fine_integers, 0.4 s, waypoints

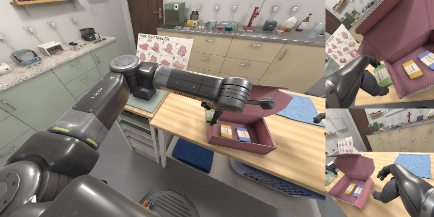R 521 -380 1011, -13 78 -61, 99 17 0, 42, tips 15 18 124, 24 75 126, 6 75 125, -10 40 66, -21 39 60. L 461 -24 972, 0 0 -100, -98 -21 0, 66, tips 15 -5 125, 24 -87 126, 6 -87 125, -10 -43 56, -22 -41 51. Base. Head 24 44. Camera 99 31 1354, 61 29 -74, 41 -91 -3
52114,-38043,101136,-15066,-17914,-7415,4185,1493,1847,12423,2369,7533,12552,645,7531,12533,-960,4020,6641,-2090,3922,5963,46135,-2431,97161,24426,-19740,-78,6647,1505,-511,12455,2370,-8661,12577,621,-8655,12505,-986,-4289,5589,-2164,-4142,5078,0,0,0,4201,7686

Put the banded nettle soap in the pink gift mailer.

52120,-38045,101094,-15064,-17914,-7414,4250,1510,1848,12429,2367,7554,12555,643,7597,12548,-965,4028,6675,-2140,3977,5916,48292,-13372,96503,23243,-21035,-27,5145,1604,-3211,12155,2270,-7461,12477,583,-7259,12303,-998,-4315,5574,-2125,-4143,5074,10,8,-1,4200,7685
